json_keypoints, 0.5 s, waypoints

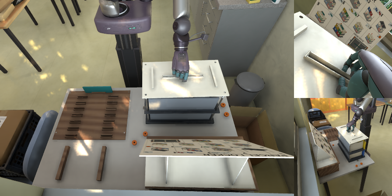R 354 334 276, 0 0 -100, 100 1 0, 6, tips 17 32 107, 19 60 110, 6 45 62, -10 43 56, -22 42 51. Base. Camera 921 216 917, -57 -7 -82, -3 100 -6
{"arm": {"points": [354.1, 334.1, 396.3, 341.3, 334.0, 276.3, 367.1, 334.1, 276.3], "thumb": [17.2, 31.8, 107.5], "index": [18.6, 59.9, 109.5], "middle": [6.4, 45.3, 62.4], "ring": [-10.0, 43.0, 55.8], "little": [-22.0, 41.9, 50.6]}, "base": [0.0, 0.0, 0.000]}

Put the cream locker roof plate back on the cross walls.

{"arm": {"points": [349.3, 332.9, 387.0, 343.8, 335.5, 266.7, 363.8, 335.1, 267.5], "thumb": [19.2, 51.4, 94.2], "index": [23.1, 37.3, 92.6], "middle": [6.4, 44.6, 62.9], "ring": [-10.1, 43.2, 55.7], "little": [-21.6, 41.9, 50.5]}, "base": [0.0, 0.1, 0.000]}
